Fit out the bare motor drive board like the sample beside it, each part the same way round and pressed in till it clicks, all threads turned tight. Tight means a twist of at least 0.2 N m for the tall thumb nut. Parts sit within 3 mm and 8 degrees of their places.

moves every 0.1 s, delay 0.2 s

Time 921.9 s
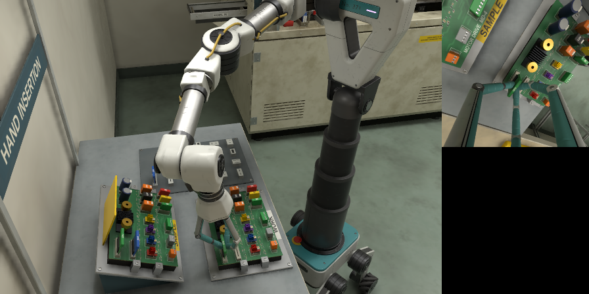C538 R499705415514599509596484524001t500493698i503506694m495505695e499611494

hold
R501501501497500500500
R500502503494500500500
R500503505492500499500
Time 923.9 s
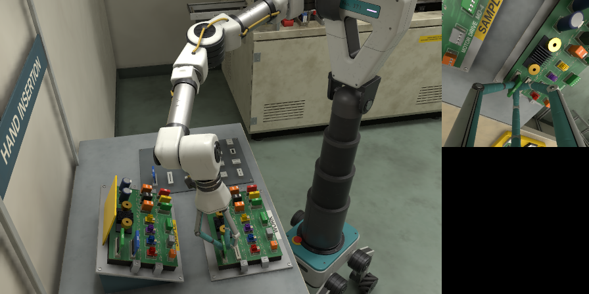C538 R499706415517598493595486526002t500493698i502506693m494505695e489612506

hold
hold
R501500499500500500500
hold
hold
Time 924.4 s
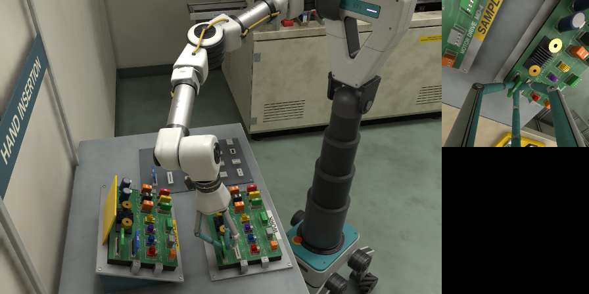C538 R499707416517598494595486526001t500493698i502506693m495505695e489612506

R501500500
hold
R501502500
R501506500
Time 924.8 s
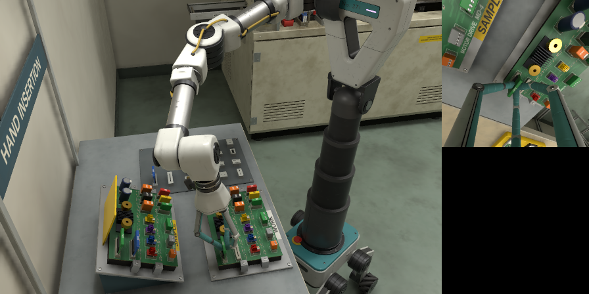C538 R499707416517598494595485526001t500493698i502506694m495505695e489612506

R500510501501501501500
hold
hold
R500510500
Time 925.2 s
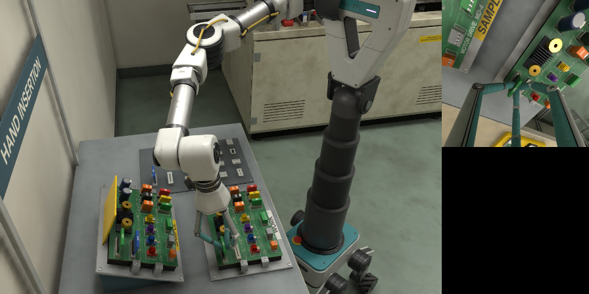C538 R499707416517598493595486526002t500493698i502506694m495506695e489612506

hold
hold
R500508501
R500505501
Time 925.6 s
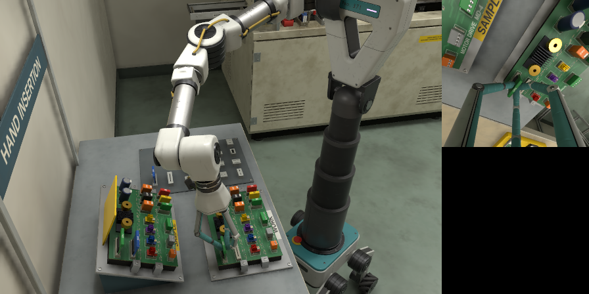C538 R499707416516598494596486526002t500493698i502507694m495506695e489612506

R500503501
R500501501
R500500501
hold
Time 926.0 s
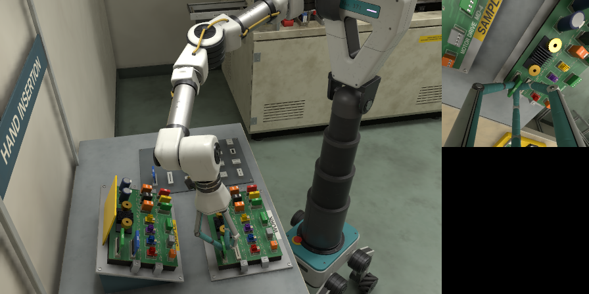C538 R499707416516598494596486526002t500493698i502506694m495506695e489612506

hold
Rt500492500i513502506m488504505
Rt500489499i517505506m486506505
Rt500490498
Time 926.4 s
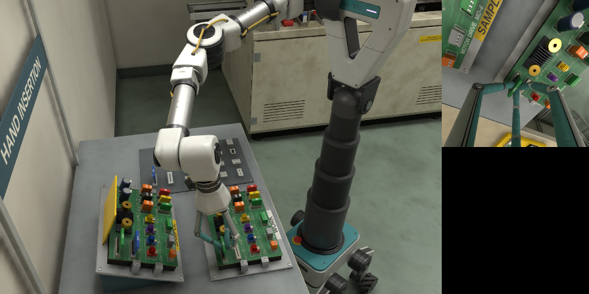C538 R499707416516599494596486526002t500493698i502506694m495506695e489612506

Rt500491499i524506504m491505501
Rt500499501i523505502m497501500
R502499500t500501502i505501500m500500499
Rt500503502i492498499m501499500
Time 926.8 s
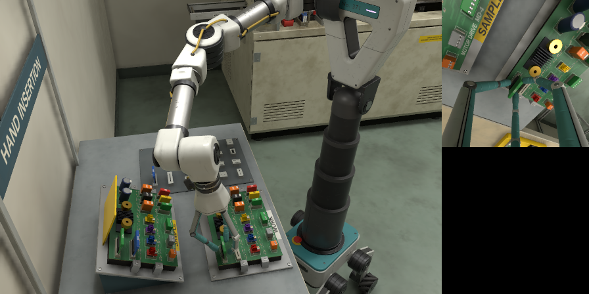C538 R498708416516599494596486525030t500482696i521512700m481511700e489612506

Ri486497498
hold
R502499500
hold
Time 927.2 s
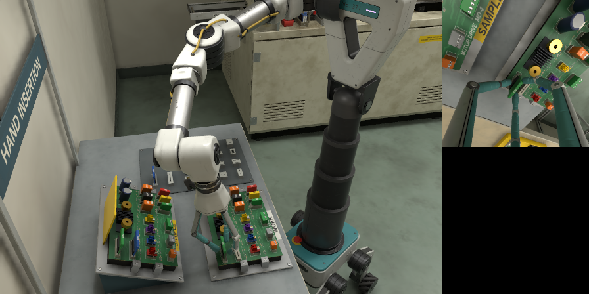C538 R499708416516599494596486525028t500483699i518511699m480511700e489612506

hold
R502494500
R502489500
R501482500
R501477501500499500500
R500475506499495501500t500499501
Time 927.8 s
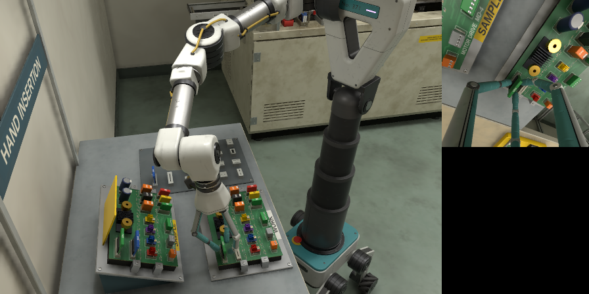C538 R499707416516599494596486525026t500483699i515511699m480511700e489611506

R499476512499490501500
R497484522497481502500
R495491530496473503500
R493497536496468504500
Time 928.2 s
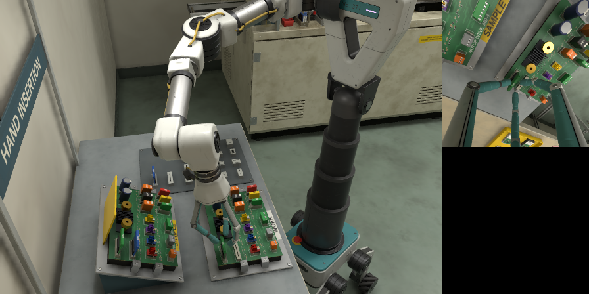C538 R498700416516599494595487528026t500482699i515510699m480511700e486607508

R492500539496465504500
R491501539496464504500
R490501538496464503500
R489501537497464503500
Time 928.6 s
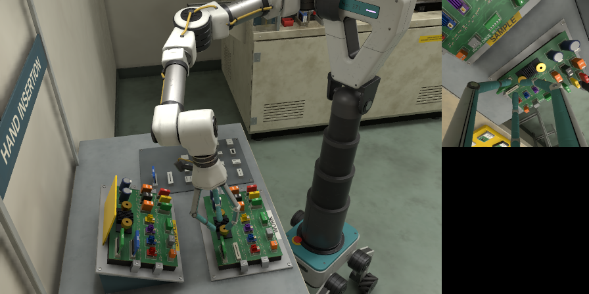C538 R496698427514599494581492558026t500482700i515510699m480511700e480605518

R488501537497464503500
R487501536497464504500
R486501535497464504500
R485501534497464504500
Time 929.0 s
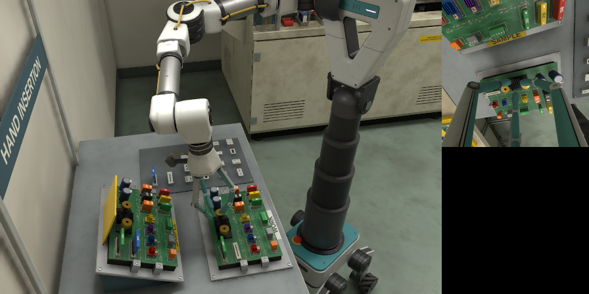C538 R492698439512599495552498585026t500482700i515510699m480511700e474604529

R484501534497464503500
R483501533498464503500
R481501533498464503500
R480501532498463503500e494495528
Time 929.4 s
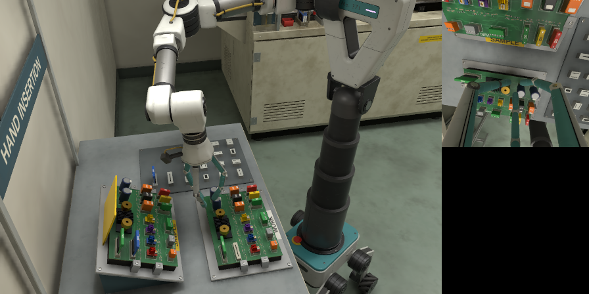C538 R486699450510599496515503599026t500482700i515510699m480511700e471603539

R480500531498463503500
R479500530498464503500
R478501529498464503500
R477501528498464503500
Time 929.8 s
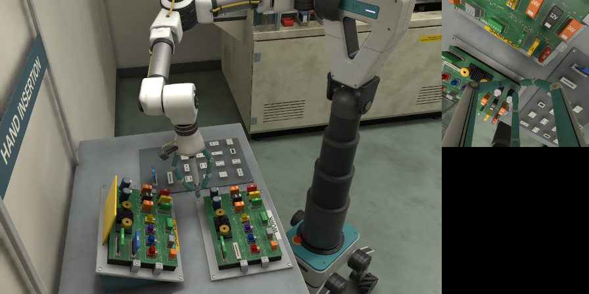C538 R479700461508600497474505597026t500482700i515510699m480511700e469602549

R476501528499463503500
R475501527499463503500
R474501527499463503500
R472501526499464503500
